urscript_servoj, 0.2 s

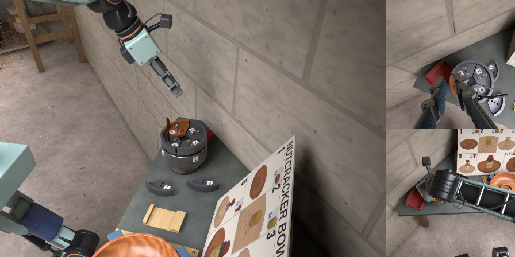R joints 26 19 73 106 -39 45 36, 496 292 235, 44 20 -88, 46 -89 3, 18. Torso joints 243. Base. Camera 670 -415 674, -14 77 -62, 99 16 -1
servoj([0.4570, 0.3345, 1.2712, 1.8518, -0.6776, 0.7853, 0.6307])
rq_move(222)
set_torso([0.243])
set_base([0.000, 0.000, 0.0000])

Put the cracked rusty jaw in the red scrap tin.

servoj([0.2543, 0.2624, 1.0924, 1.8917, -0.7963, 0.7429, 1.0076])
set_base([0.000, 0.000, 0.0001])
